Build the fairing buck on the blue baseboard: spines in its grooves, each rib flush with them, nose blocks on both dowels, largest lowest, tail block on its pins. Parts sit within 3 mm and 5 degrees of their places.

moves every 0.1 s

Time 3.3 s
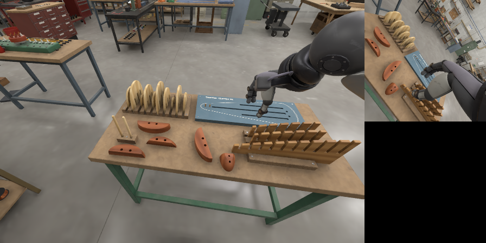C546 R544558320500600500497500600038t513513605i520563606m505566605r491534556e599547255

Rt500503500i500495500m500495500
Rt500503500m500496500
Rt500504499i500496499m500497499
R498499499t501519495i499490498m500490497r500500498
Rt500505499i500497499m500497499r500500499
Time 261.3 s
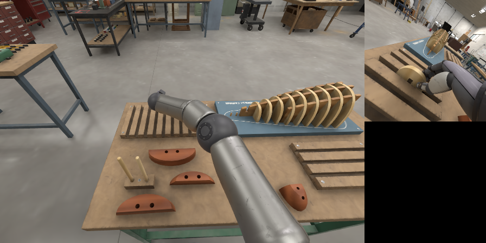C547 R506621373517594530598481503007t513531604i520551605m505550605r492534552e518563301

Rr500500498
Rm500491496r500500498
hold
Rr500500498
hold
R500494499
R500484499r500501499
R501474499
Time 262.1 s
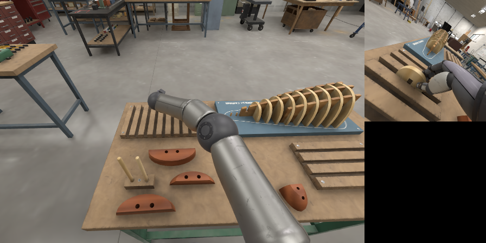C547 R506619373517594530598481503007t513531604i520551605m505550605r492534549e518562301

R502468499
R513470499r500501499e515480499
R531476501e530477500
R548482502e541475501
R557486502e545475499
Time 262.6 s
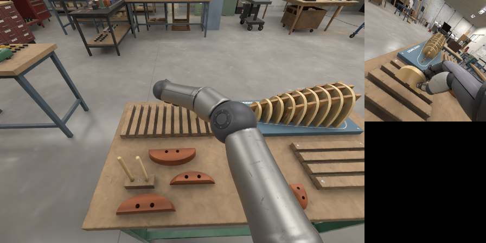C547 R515608374517594530598481503007t513531605i520551605m505550605r492535547e526552300

R561488502e546478496
R561488502e544481494
R561488502e542485493
R561488501500500499500e540487491
R561489501e539490490
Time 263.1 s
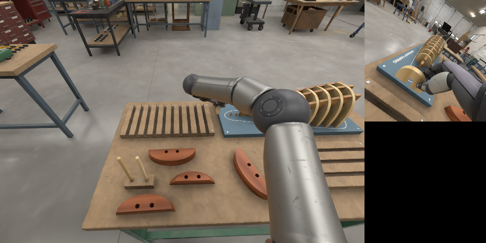C547 R541603376517594530598481503007t513531605i520551605m505550605r492535547e545544298

R561488502e537492489
R560489502e534494488
R560489502e532496488
R556489502e529499489
R549490501
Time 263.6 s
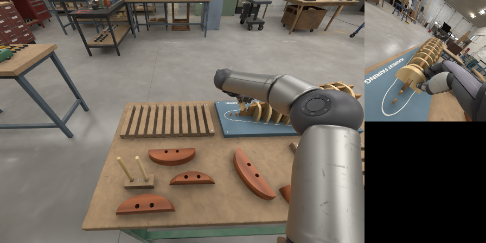C547 R567599377517594530598481503007t513531605i520551605m505550605r492535547e559542293

R535492500
R519495500
hold
hold
hold
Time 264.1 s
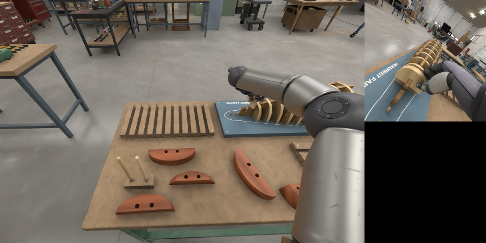C547 R576597377517594530598481503007t513531605i520551605m505550605r492535547e564542292

hold
hold
hold
R498498499
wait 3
R499499499
R499501499500499501500
R499504499500499502500
R499505498500499503500
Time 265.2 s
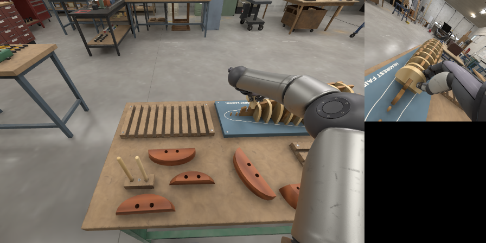C547 R576598377516594530598482504007t513531605i520551605m505550605r492535547e564542292

R499505498500500503500
R499505498500500503500
R499505499500500503500t502516494i498491497r500501499
R499506499
R499505499
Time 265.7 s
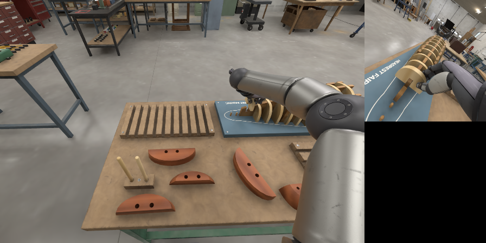C547 R576600377512595530599486504007t513530605i519551605m505550605r492536547e565543292

R499505499
R499505499
R499506499
R499506499
R499506499
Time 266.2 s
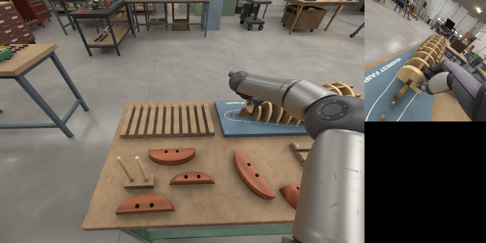C547 R576603377512595530599486504007t513530605i519551605m505550605r492536546e565544292

R499505499
R499505499
R499505499
R499505499
R499505499
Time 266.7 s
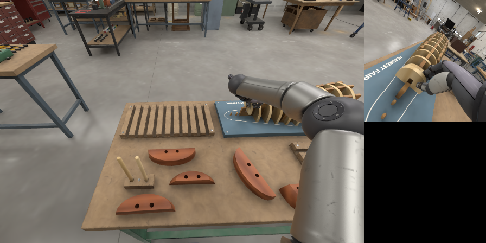C547 R576606377512595530599486504007t513530605i519551605m505550605r492536546e565545293

R499505499
R499505499
hold
hold
hold
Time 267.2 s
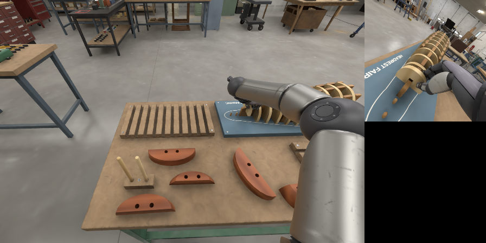C547 R576608377512595530599486504007t513530605i519551605m505550605r492536546e565546293

hold
R499500499501499501500
R499500498501498501500
R500501498501497501500
R500501499
R499502499
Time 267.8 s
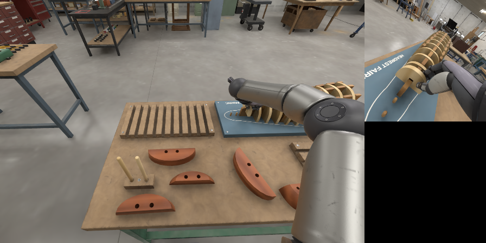C547 R576609377510595531599487507007t513530605i519551605m505549605r492536546e566546292

R499502499
R499503499
R501502499t500517494m500492497
R501501499
R501501499
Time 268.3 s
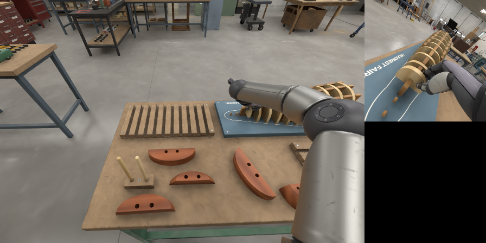C547 R576610377510595531599487507007t512530605i519550605m505550605r492536546e566546293

R499501499
R499501499
R498501499
R498501499
hold
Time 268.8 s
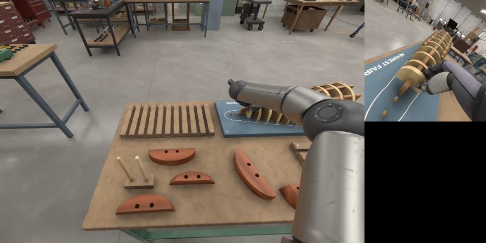C547 R576611377510595531599487507007t512530605i519550605m505550605r492536546e566546293

hold
hold
R498506500500500498500e500506502
R498513500500500497500
R498515499500500495500
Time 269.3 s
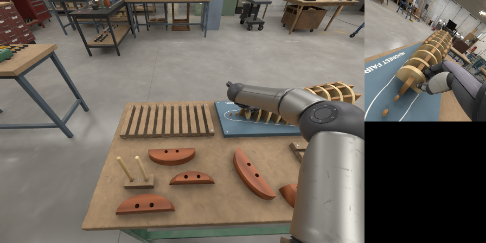C547 R576614377512594531599485507007t512530605i519550605m505550605r492536546e566548294

R498512499500500493500
R498507499
hold
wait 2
Rt501508497i500496498m500496498
Rt499500500i500500501m500499500
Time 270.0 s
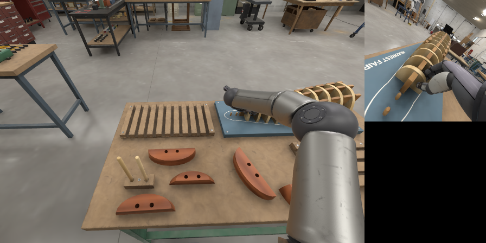C546 R576617377517594531598480507008t513530605i519551605m505550606r492536546e564550295

Rt500498500i500501500m500501500
Rt500497500i499502500m500503500
Rt500497500i500504500m500504500
Rt500493500i500506500m500506500r500499502
R499498499501500499500t500495500i501504500m500504500r500499504
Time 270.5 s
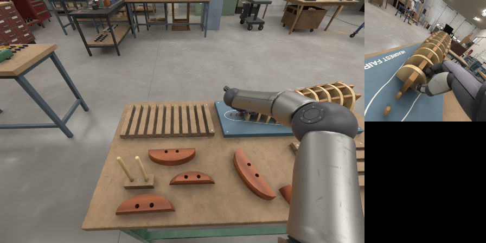C547 R576617377517594531598480507019t513524605i519557606m505555606r492536547e564550295

Ri501500500r500499504
Rr500499505
R499499499500500500500i500499500r500499504
R499493498r500499504
R498482496
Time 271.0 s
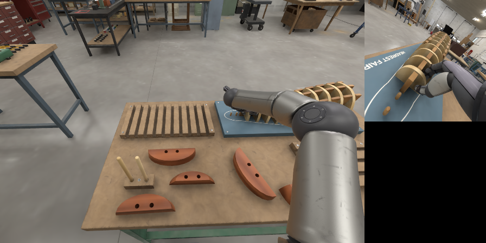C547 R576616377517593531598480507021t513523605i520556606m505557606r492534554e564549295

R496473492499500500500t500493500i500507500m500507500
R495468487498500500500t500484500i500516500m500515500r500500501
R492473476494498500500t500477500i500523500m500522500
R489483460489497500500t500477499i500522499m500522499e516478480
R486492447485495500500i500514499e519479477
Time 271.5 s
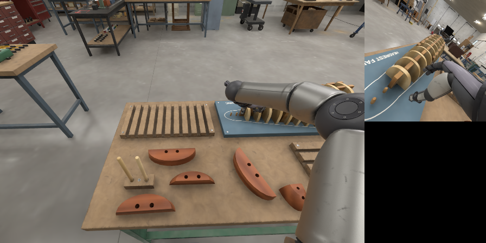C547 R573606367517596524597480511069t513499605i520581605m506581606r492534555e567541289

R483497440483495500500t500492499e520481475
R483499438482495500500t500497500
R482499437482495500500
R483500437482495500500
R483499437482494500500e512488479
